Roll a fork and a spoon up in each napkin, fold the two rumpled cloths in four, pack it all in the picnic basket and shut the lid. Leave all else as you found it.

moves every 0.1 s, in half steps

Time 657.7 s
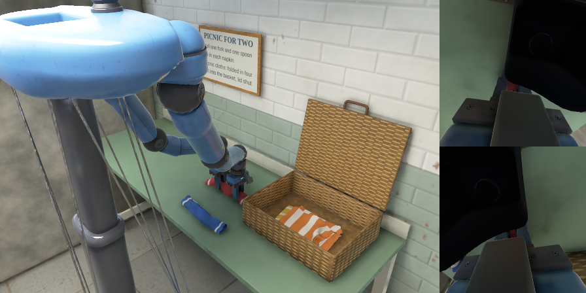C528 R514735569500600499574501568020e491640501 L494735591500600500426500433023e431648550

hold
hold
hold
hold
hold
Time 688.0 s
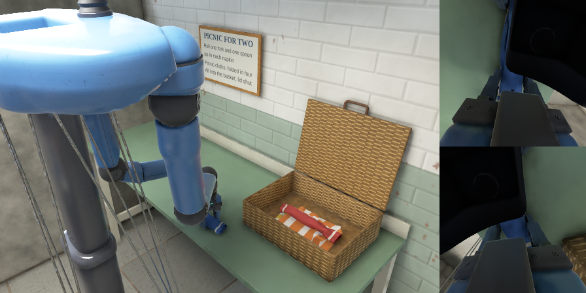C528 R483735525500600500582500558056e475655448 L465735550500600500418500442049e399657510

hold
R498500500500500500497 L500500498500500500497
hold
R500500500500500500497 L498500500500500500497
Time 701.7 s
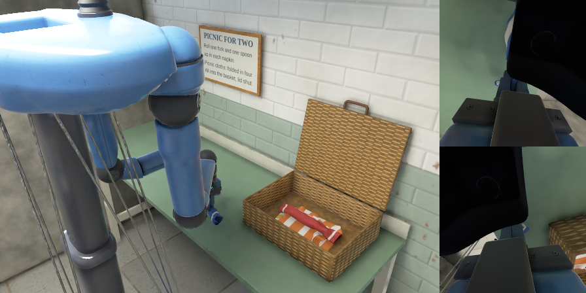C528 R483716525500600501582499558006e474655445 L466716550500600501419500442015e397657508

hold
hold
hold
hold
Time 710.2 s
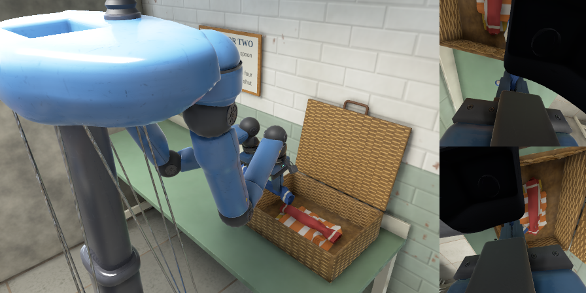C528 R550686514510599509573486567007e508652442 L530687536510599509427513433015e451650505

B501490500
B502490500
B502490500
B502491500
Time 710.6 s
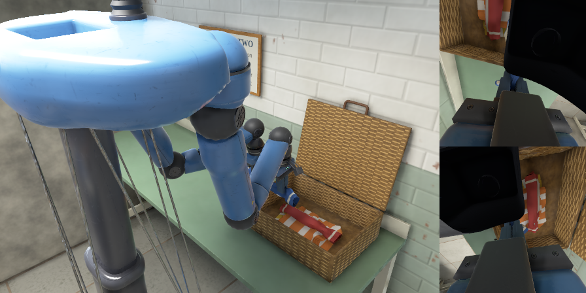C528 R554685511510599509573486567007e511652439 L533687533510599509427514433015e455650502

B501491500
B501492500
B501492500
B501493500
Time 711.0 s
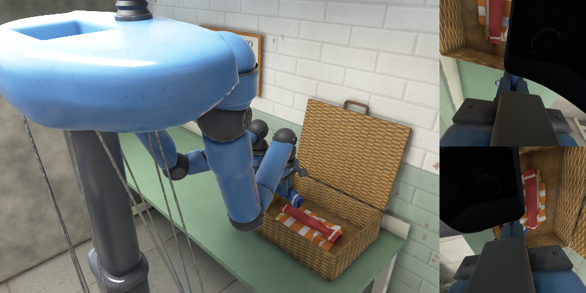C528 R556686509510599509573486567007e514652437 L536687532510599509427513433015e458650500

B501494500
B501496500
B501497500
B501498500
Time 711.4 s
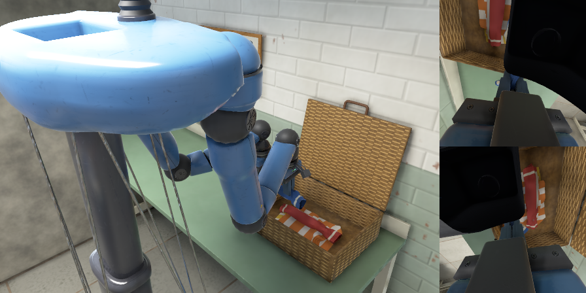C528 R558686508510599509573486567007e516652435 L538687530510599509427513433015e460650499

hold
B500499500
B500498500
B500497500
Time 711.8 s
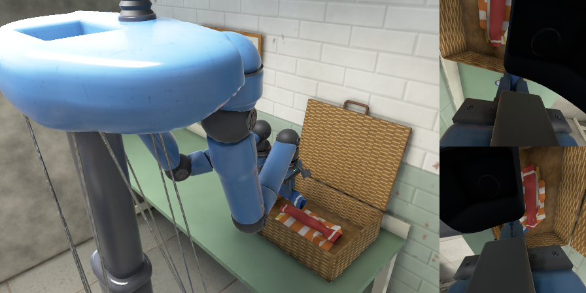C528 R559686508510599509573486567007e517652435 L539687530510599509427513433015e460650499

B500496500
B501495500
B501493500
B501492500
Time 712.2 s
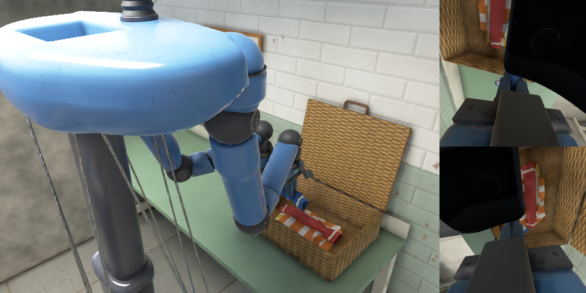C528 R561685506510599509573486567007e518652434 L540687528510599509427513433015e462650497

B502492501
B502491500
B502490500
B501490500
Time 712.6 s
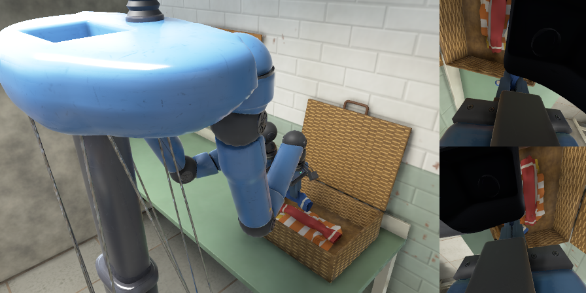C528 R564686504510599509573486567007e522652431 L544687526510599509427513433015e465650495

B501491500
B502490500
B502490500
B502490500
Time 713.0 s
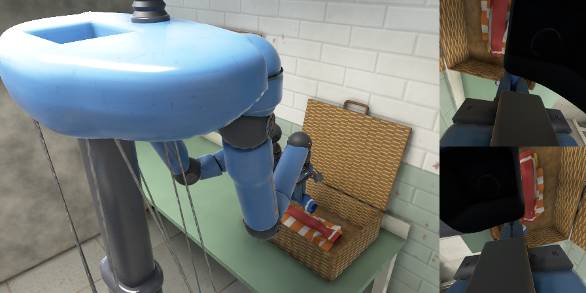C528 R567685501510599509573486567007e525652429 L547687524510599509427514433015e469650492

B501491500
B501492500
B501493500
B501494500
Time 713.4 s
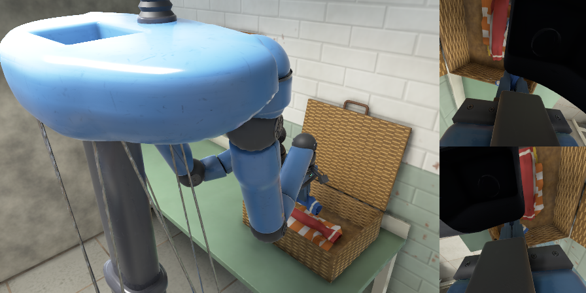C528 R571686499510599509573486567007e528652426 L551687521510599509427513433015e472650490

B501494500
B501495500
hold
B500499500
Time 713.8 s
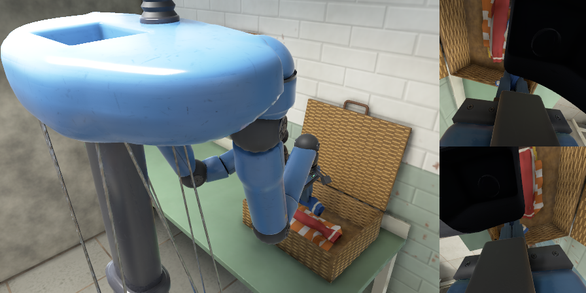C528 R572686498510599509573486567007e530652425 L552687520510599509427513433015e473650489

B500498500
B501494500
B502490500
B502491500
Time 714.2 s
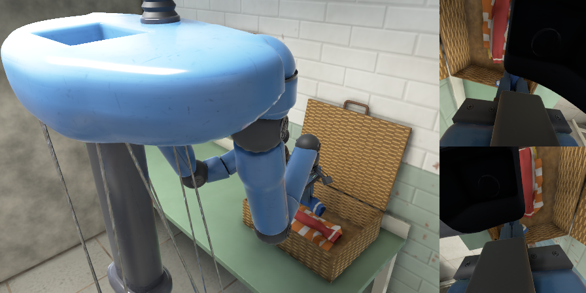C528 R573685497510599509573486567007e532652424 L553687519510599509427514433015e475650487

hold
hold
hold
hold
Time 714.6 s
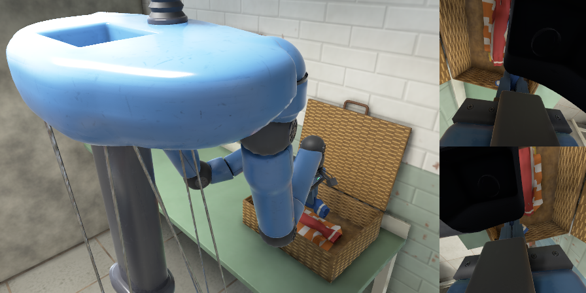C528 R576686495510599509573487567007e533652423 L556687517510599509427513433015e476650487

hold
hold
hold
hold
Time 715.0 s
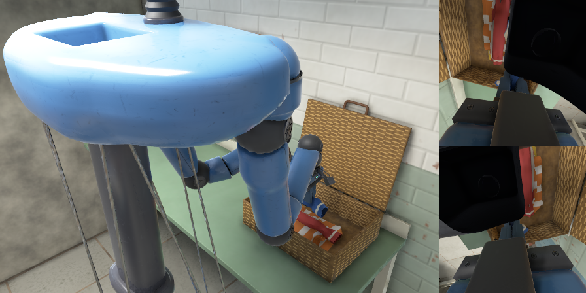C528 R575686496510599509573486567007e533652423 L555687518510599509427513433015e476650487

hold
hold
hold
hold
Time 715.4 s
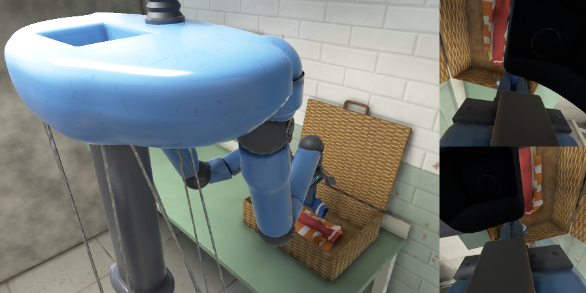C528 R575686496510599509573486567007e533652423 L555687518510599509427513433015e476650487

hold
hold
hold
hold
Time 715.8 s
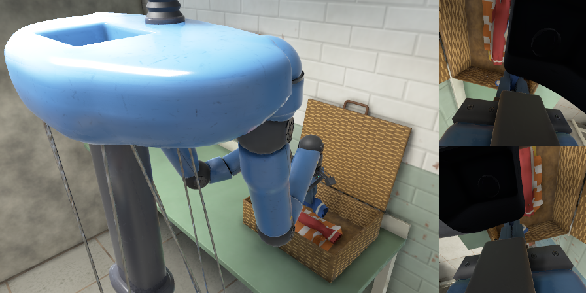C528 R575686496510599509573486567007e533652423 L555687518510599509427513433015e476650487

hold
R500504500 L500504500
R504512499 L504512499
R510524497498500502500 L511524496498500502500
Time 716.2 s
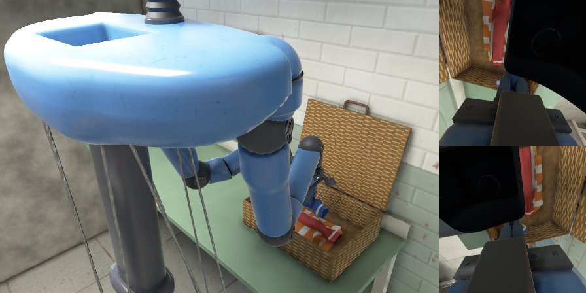C528 R575687496510599509573486567007e533652423 L555689518510599509427513433015e476650487

R515532496497500504500 L515532494497500504500
R519540495497500504500 L519540495497502506500
R519546495497500504500 L519546495495502505500
R517548496495500503500 L517550496495500503500
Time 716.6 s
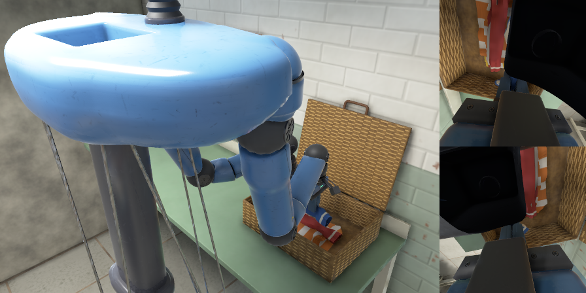C528 R579694495507600507573490567007e534651423 L559696517507600507426510433015e480648487

R515550496495500503500 L515550496497500504500
R508550497497500504500 L508550497497500504500
R504552499497500504500 L504552499495500503500
R502552498498498502500 L502552498
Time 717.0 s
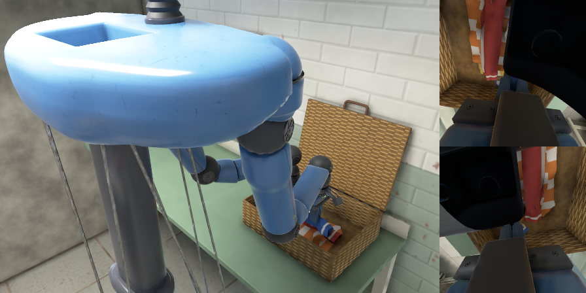C528 R582706494504600504574495567007e536651425 L561708516504600504426505433015e484646489

R500550500498498502500 L500550500497500504500
R498546500497500504500 L498546500497500504500
R498540500 L500538500498502502500
R498534498498500502500 L498532498498502502500
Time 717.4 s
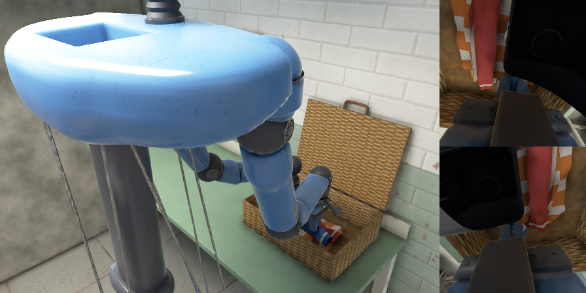C528 R582717494501600501574498567007e538650426 L561719516501600501426502433015e487644490

R496528497 L497526495
R496522497 L496522497500500502500
R498518498500498500500 L498518498
R498514498 L498510498
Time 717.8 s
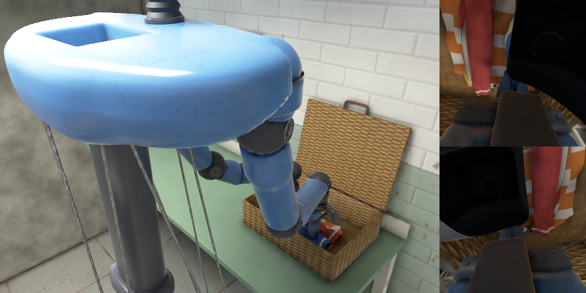C528 R581724493501600500574499567007e538649427 L561726516500600501426500433015e489643490

R498508500 L500506498
L500504500498500500500
L500500500
hold
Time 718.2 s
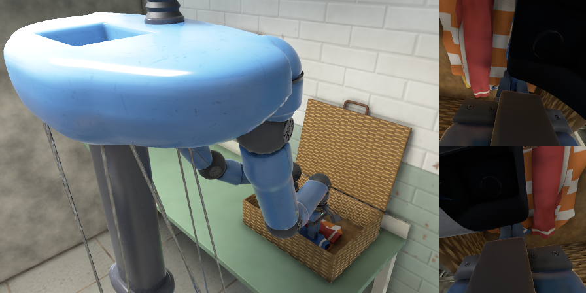C528 R581725493501600500574499568007e538649427 L561726516500600500426500433015e489643491

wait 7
R500500500
hold
hold
hold
R500500500500500500510 L500500500500500500497
R500500500500500500506
hold
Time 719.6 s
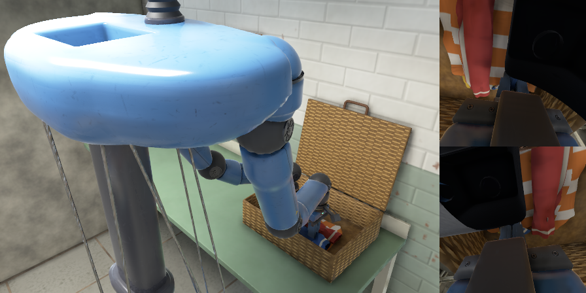C528 R581724493500600500574500567007e538649428 L561726516500600500426500432015e489643491

hold
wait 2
R500500500500500500514 L500500500500500500511
hold
hold
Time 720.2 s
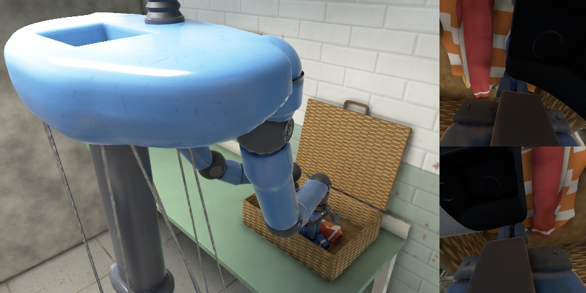C528 R581725494500600500574500568013e538649428 L561727516500600500426500433015e489643491

hold
hold
hold
hold
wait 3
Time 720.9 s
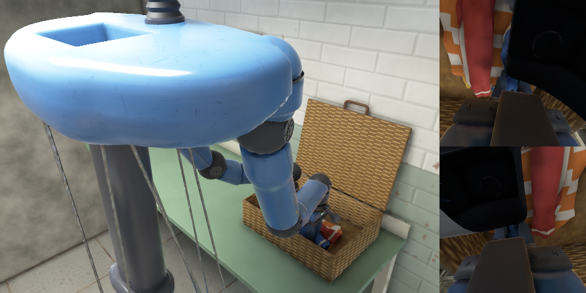C528 R581725494500600500574500568027e538649428 L561727516500600500426500433026e489643491

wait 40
R500500500500500500513 L500498498500500500513
hold
L498500500
hold
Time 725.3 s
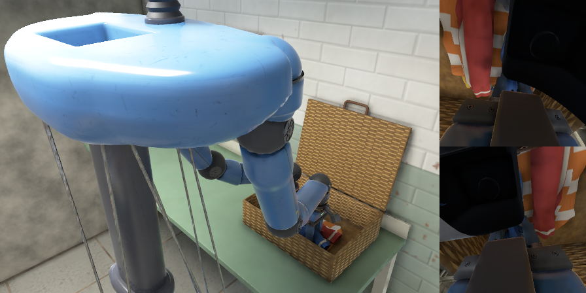C528 R581725494500600500574500568040e538649428 L561727515500600500426500433026e489643491

hold
hold
hold
hold
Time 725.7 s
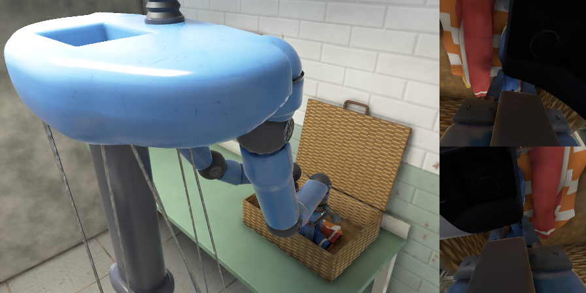C528 R581725494500600500574500568040e538649428 L561727515500600500426500433039e489643491

R498498500500500500512 L500498500500500500513
hold
L500500500
hold
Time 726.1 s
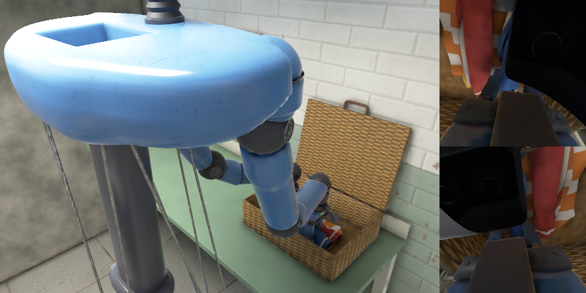C528 R581725494500600500574500568048e538649428 L561727515500600500426500433052e489643491

hold
hold
hold
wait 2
R500494498 L500492500
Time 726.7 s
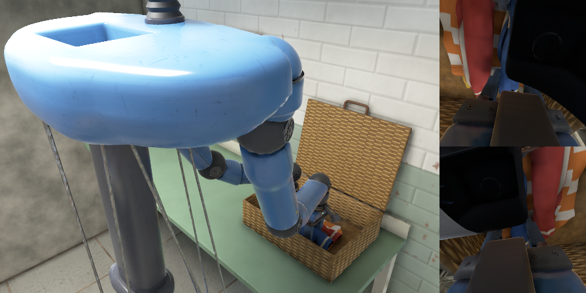C528 R581724494500600500574500568052e538649428 L561726516500600500426500433052e489643491

R500488498 L500484500
R500476498 L498474498
R498462498 L498462498
R498450498 L500450500
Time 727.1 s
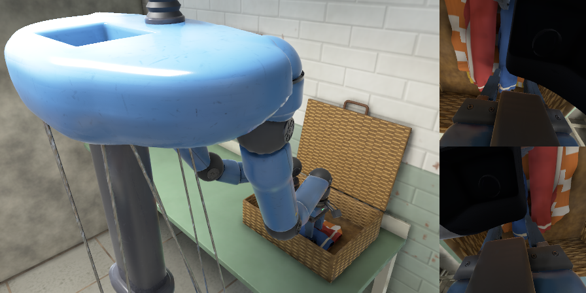C528 R581719493500600500574500567052e538650426 L561721515500600500426500433052e487644490

R498444498500500500505 L500442500502500500505
R500442498502500498500 L498440500504500499500
R500442500503500496512 L498440498505500497512
R498444500505500495500 L498438498505500495500
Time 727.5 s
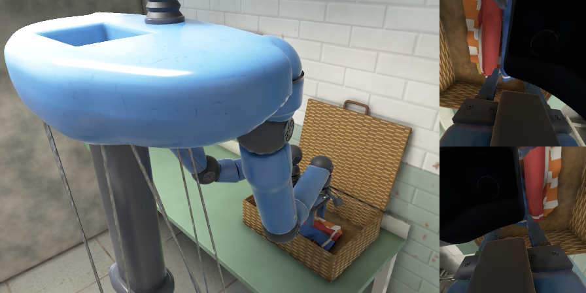C528 R581706493502600502574497567057e536651425 L561708515502600502426503433057e484646488

R496448497507500495511 L496440497505500495511
R499454496505500495500 L496448497505500495500
R500462498503500494500 L498458500505500495500
R500474500503500496500 L500472500503500496500
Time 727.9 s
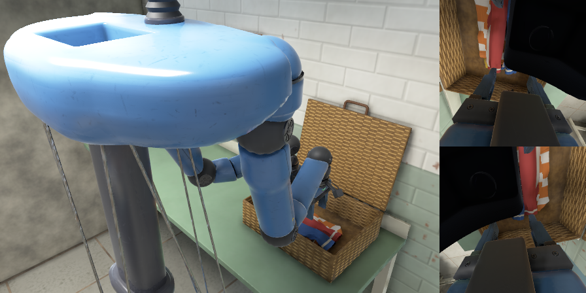C528 R581695492507600506573491567068e535652423 L560695515507600507427510433068e481648487

R500484500502500498500 L500482500502500498500
hold
R500498500500500500503 L500498500500500500503
hold
hold
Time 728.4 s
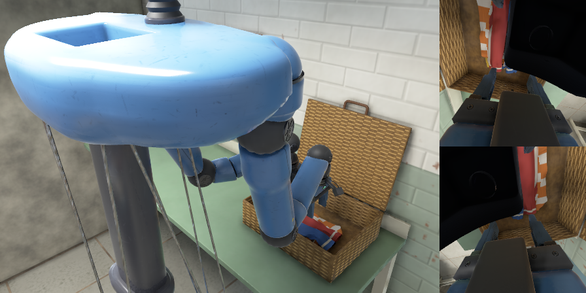C528 R581694492507600507573490567068e534652422 L560694515507599507427510433068e480648487

hold
hold
hold
hold
R500492502503500496497 L493496503
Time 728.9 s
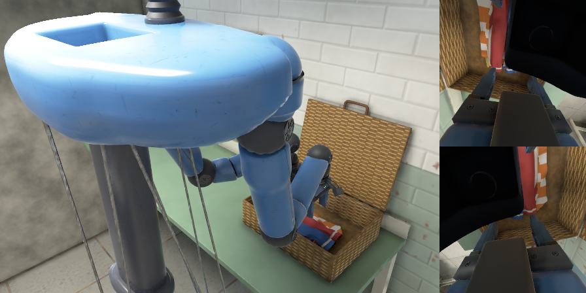C528 R581694493507599507573490567071e534652422 L560693515507599507427510433071e481648487

R503480507505500495500 L484494510502500498500
R504466511510500489500 L469490518
R506452515512502486484 L455488528502498498500
R507438519517502482500 L444484534503496496500
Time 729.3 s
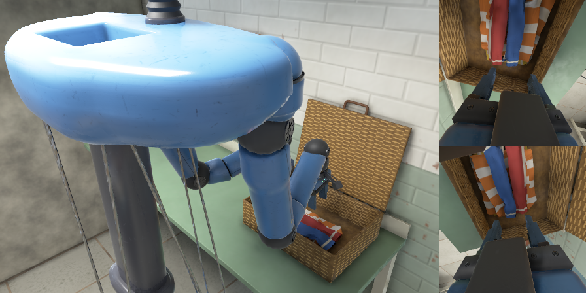C528 R582685495517597515572478565052e533652421 L552691520509599509427513432071e475650487

R511428524519500479490 L438480539503498494500
R511424524520500477500 L433480541505498497500
R512422526520500477497 L433482541505498497500
R514422526519500479500 L436486539505498497500
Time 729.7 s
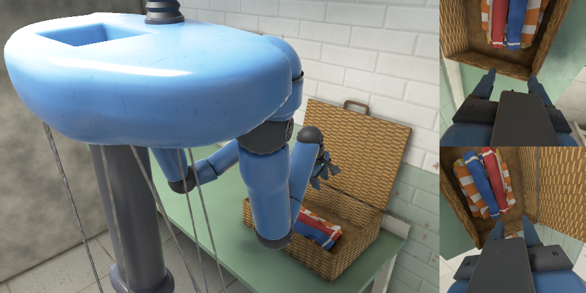C528 R585668501533590530567456560041e532653421 L538687529513598512429518432071e465653486

R514422528519500479500 L436488537505498497500
R515420533519500479500 L434490537505498497500
R515418535519500479500 L434492535505500495500
R515418535519500479500 L434494535505500495500
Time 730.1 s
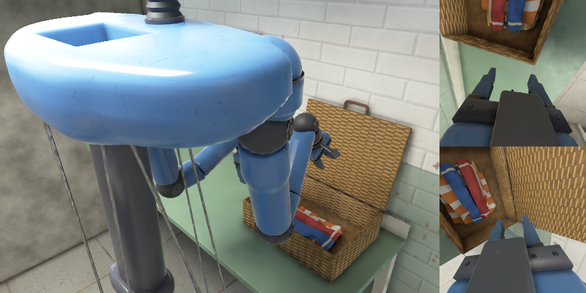C528 R588652507545579541559439553041e532651424 L525685536516598515430522432071e455655483

R513418536519500479500 L434494535507500497500
R515418537519500479500 L434494535507500497500
R519418537519500479500 L432496535505500495500
R519420537517500478500 L432498537505500495500
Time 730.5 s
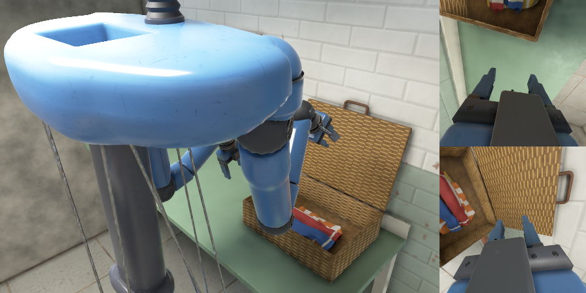C528 R592632517558562553546422542041e533649430 L508684545520596519431528433071e447656479

R520422539517500480500 L430498538505498497500
R522424542517500480500 L430498538505498497500
R522426544517500480500 L429500540507500497500
R519434539517500482500 L436500535505500497500
